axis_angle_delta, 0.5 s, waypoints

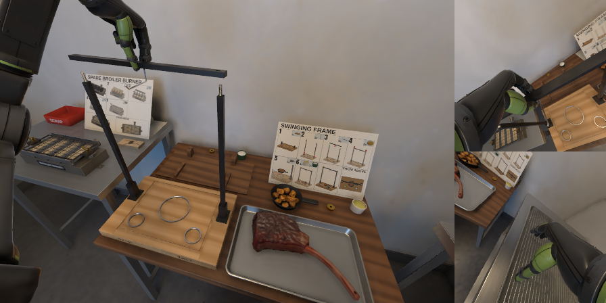R 180 -579 1031, 0 0 -100, 100 -9 0, 96, tips 15 -12 123, 21 106 124, 4 106 125, -13 107 122, -28 104 102. L 526 362 1332, 1 1 -100, -100 0 -1, 17, tips 15 -34 126, 22 -66 128, 4 -66 128, -10 -41 66, -21 -39 60. Base. Head 16 37. Camera 103 23 1440, 77 21 -60, 27 -96 0

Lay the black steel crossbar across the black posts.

right position: 0.1 -0.1 -0.1; rotation: 0.16 0.98 0.09 0.1; thumb: 0.0 0.0 0.0; index: 0.0 0.0 0.0; middle: 0.0 0.0 0.0; ring: 0.0 0.0 0.0
left position: 0.1 -0.1 -0.4; rotation: -0.19 0.94 -0.27 0.3; gripper: 0.2; thumb: -0.1 -1.9 -0.7; index: -0.1 0.9 -0.2; middle: 0.1 1.3 -0.5; ring: 0.0 0.0 -0.1; little: 0.0 0.0 0.0
head: -0.1 0.0
